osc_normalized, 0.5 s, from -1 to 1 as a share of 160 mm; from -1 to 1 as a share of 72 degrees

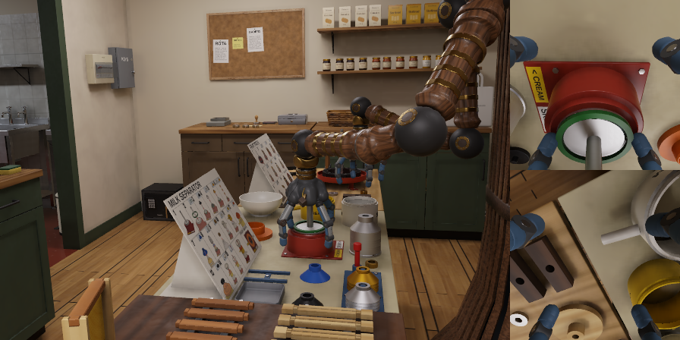R 399 -350 920, -1 0 -100, 93 36 -1, 148, tips 0 -84 179, 84 0 179, 0 84 179, -83 0 179. L 551 163 858, 0 -13 -99, 70 71 -10, 154, tips 0 92 179, 92 0 179, 2 -81 179, -81 2 179. Base. Camera 382 1612 1337, 22 -96 -19, -98 -22 -3

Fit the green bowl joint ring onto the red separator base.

[-0.002, 0.000, 0.001, 0.000, 0.000, 0.000, -0.52, 0.000, 0.000, 0.000, 0.000, 0.000, 0.000, 0.000, 0.000, 0.000, 0.000, 0.000, 0.000, 0.000, 0.000, 0.000, 0.000, 0.000, 0.000, -0.67, 0.000, 0.000, 0.000, 0.000, 0.000, 0.000, 0.035, -0.112, -0.008, -0.113, 0.037, -0.010, 0.000, 0.000, 0.000]
